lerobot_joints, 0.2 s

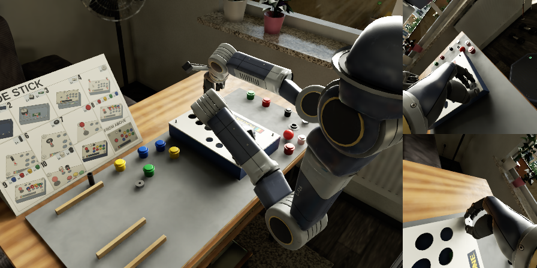R joints -34 48 41 50 -56 -65 50, 622 -130 78, 0 1 -100, 76 -65 0, 14, tips 9 32 124, 25 59 125, 6 62 125, -9 40 58, -21 40 53. L joints -17 14 7 93 35 -101 -75, 362 34 79, 1 0 -100, 7 100 0, 12, tips 26 -33 123, 25 -64 126, 4 -57 123, -10 -40 58, -21 -39 53. Torso joints 684. Base. Camera -35 630 715, 53 -58 -62, -73 -68 2
{"right_j1.pos": -33.9, "right_j2.pos": 48.2, "right_j3.pos": 41.3, "right_j4.pos": 49.8, "right_j5.pos": -56.3, "right_j6.pos": -65.2, "right_j7.pos": 49.9, "right_grip.pos": 15, "right_thumb_x.pos": 8.7, "right_thumb_y.pos": 31.8, "right_thumb_z.pos": 123.6, "right_index_x.pos": 24.8, "right_index_y.pos": 59.2, "right_index_z.pos": 125.0, "right_middle_x.pos": 6.4, "right_middle_y.pos": 62.5, "right_middle_z.pos": 124.9, "right_ring_x.pos": -9.4, "right_ring_y.pos": 40.1, "right_ring_z.pos": 58.5, "right_little_x.pos": -21.1, "right_little_y.pos": 39.8, "right_little_z.pos": 53.0, "left_j1.pos": -17.5, "left_j2.pos": 14.0, "left_j3.pos": 7.4, "left_j4.pos": 92.9, "left_j5.pos": 35.5, "left_j6.pos": -100.6, "left_j7.pos": -75.1, "left_grip.pos": 13, "left_thumb_x.pos": 26.0, "left_thumb_y.pos": -33.0, "left_thumb_z.pos": 123.5, "left_index_x.pos": 24.8, "left_index_y.pos": -63.6, "left_index_z.pos": 126.0, "left_middle_x.pos": 4.4, "left_middle_y.pos": -57.0, "left_middle_z.pos": 123.5, "left_ring_x.pos": -9.8, "left_ring_y.pos": -40.5, "left_ring_z.pos": 58.4, "left_little_x.pos": -21.3, "left_little_y.pos": -39.5, "left_little_z.pos": 53.4, "t1.pos": 684.2, "forward.pos": 0.0, "left.pos": 0.0, "turn_left.pos": 0.0}

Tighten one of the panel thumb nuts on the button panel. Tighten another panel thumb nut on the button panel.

{"right_j1.pos": -33.4, "right_j2.pos": 50.1, "right_j3.pos": 40.6, "right_j4.pos": 45.8, "right_j5.pos": -61.3, "right_j6.pos": -68.4, "right_j7.pos": 59.6, "right_grip.pos": 0, "right_thumb_x.pos": 21.7, "right_thumb_y.pos": 51.8, "right_thumb_z.pos": 116.6, "right_index_x.pos": 21.8, "right_index_y.pos": 52.2, "right_index_z.pos": 122.0, "right_middle_x.pos": 5.4, "right_middle_y.pos": 53.5, "right_middle_z.pos": 120.9, "right_ring_x.pos": -9.5, "right_ring_y.pos": 41.0, "right_ring_z.pos": 56.9, "right_little_x.pos": -20.8, "right_little_y.pos": 39.9, "right_little_z.pos": 52.2, "left_j1.pos": -16.9, "left_j2.pos": 16.4, "left_j3.pos": 6.6, "left_j4.pos": 90.1, "left_j5.pos": 36.5, "left_j6.pos": -105.1, "left_j7.pos": -80.9, "left_grip.pos": 0, "left_thumb_x.pos": 10.0, "left_thumb_y.pos": -49.0, "left_thumb_z.pos": 117.5, "left_index_x.pos": 21.9, "left_index_y.pos": -51.2, "left_index_z.pos": 122.0, "left_middle_x.pos": 6.4, "left_middle_y.pos": -55.8, "left_middle_z.pos": 122.7, "left_ring_x.pos": -9.8, "left_ring_y.pos": -41.5, "left_ring_z.pos": 56.4, "left_little_x.pos": -20.8, "left_little_y.pos": -40.2, "left_little_z.pos": 52.7, "t1.pos": 684.2, "forward.pos": -0.2, "left.pos": -0.1, "turn_left.pos": 0.0}
